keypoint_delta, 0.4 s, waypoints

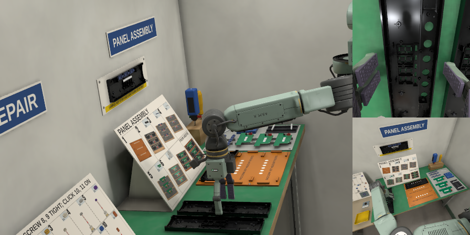R 51 670 1439, 0 100 0, -32 0 -95, 92. Base. Camera 694, -3 27 96, 99 13 0

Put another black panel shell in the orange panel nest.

R500506500500501500500501500 B499500500
